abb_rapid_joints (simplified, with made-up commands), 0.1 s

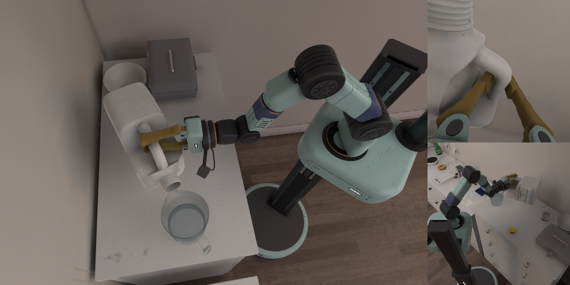R joints 50 41 119 -5 -66 -89, 387 -366 286, 70 -72 -6, 5 -3 100, 16. Torso joints 922. Camera 558 -91 832, -42 -25 -87, -58 81 4
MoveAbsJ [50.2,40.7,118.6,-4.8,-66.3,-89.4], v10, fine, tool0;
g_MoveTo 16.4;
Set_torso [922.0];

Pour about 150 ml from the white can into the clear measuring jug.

MoveAbsJ [48.8,42.0,120.1,-3.0,-70.6,-94.5], v80, fine, tool0;
g_MoveTo 0.0;
